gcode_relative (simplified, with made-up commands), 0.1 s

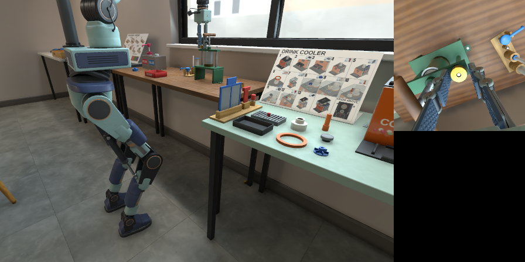R 614 66 997, 1 1 -100, -1 100 1, 38. Base. Camera -201 -1029 1036, 53 74 -42, 82 -58 0

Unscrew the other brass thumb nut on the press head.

G91 G1 X0.0 Y0.0 Z0.0 A-0.2 B0.4 C0.1 S0.2
